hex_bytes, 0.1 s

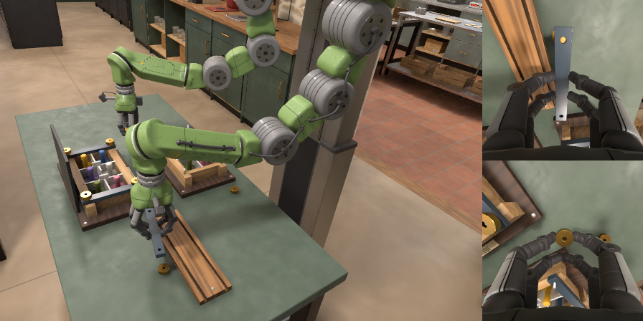R -351 623 1087, 0 100 0, -7 0 100, 19, tips 18 -14 146, 18 21 146, -18 6 143, -18 -6 143. L -162 619 605, -2 100 -1, -93 -2 -37, 16, tips 19 15 146, 18 -17 146, -18 -17 146, -18 15 145. Base. Camera 697, 5 55 83, 100 -9 0

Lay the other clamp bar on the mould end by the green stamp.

8057FF7FC800800800F8280080080080080080080080F8088007F18086B97537B27FA7FA993FE4800800800800800800800800800800800800800800800
